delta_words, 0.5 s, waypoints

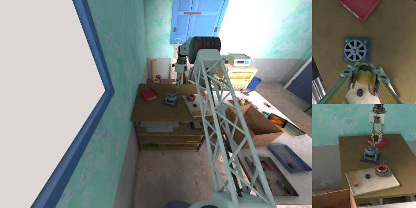R 236 614 1017, 0 100 0, 47 0 88, 29. Base. Camera 837, 0 66 75, 100 0 0

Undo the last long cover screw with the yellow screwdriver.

R down 5 away 1 cw 10 close 29 B500500500
